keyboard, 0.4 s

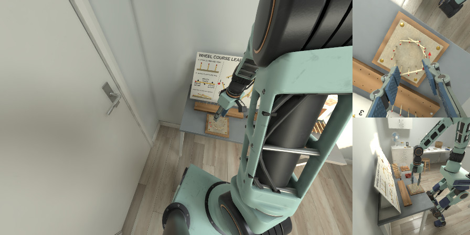R 248 554 368, 0 100 1, -83 0 -56, 46. Camera 650, 0 84 54, 100 0 0

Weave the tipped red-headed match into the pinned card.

> d32 f8 s32 q11 x5
